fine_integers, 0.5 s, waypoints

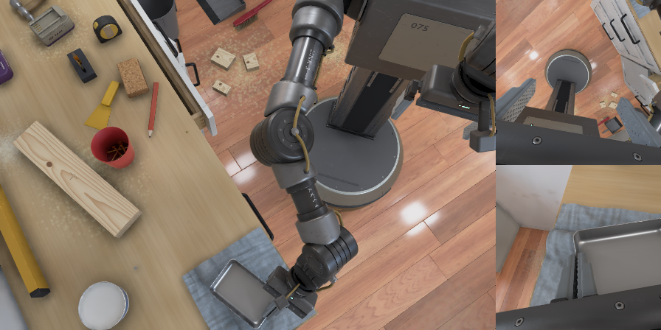R 773 -182 66, 63 -31 -71, -33 -94 11, 2. L 386 -32 454, 0 0 -100, 0 -100 0, 110. Camera 723 -247 1059, -27 -9 -96, -30 95 0
77253,-18210,6642,26820,-4012,10682,200,38554,-3242,45362,-31412,15,8,11000

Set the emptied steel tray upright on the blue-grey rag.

77632,-17202,2876,26702,-3537,10895,0,38535,-3289,45362,-31416,27,13,11000
